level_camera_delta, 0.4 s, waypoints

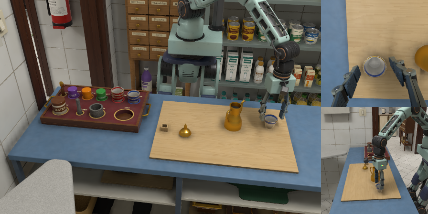R 450 829 1110, 0 100 -1, -99 0 -15, 72. Base. Camera 904, 0 58 82, 100 0 0

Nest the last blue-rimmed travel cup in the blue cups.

R499515500 B500500500
